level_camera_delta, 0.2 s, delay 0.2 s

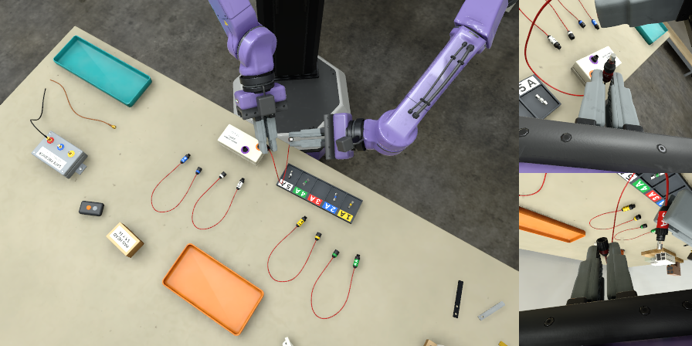R -29 797 360, 11 70 -70, 94 16 31, 11. L 33 840 394, -92 37 13, -4 -42 91, 9. Camera 955, -5 93 35, 100 6 0

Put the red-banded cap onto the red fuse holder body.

R536476510467519482489 L500500500500500500491
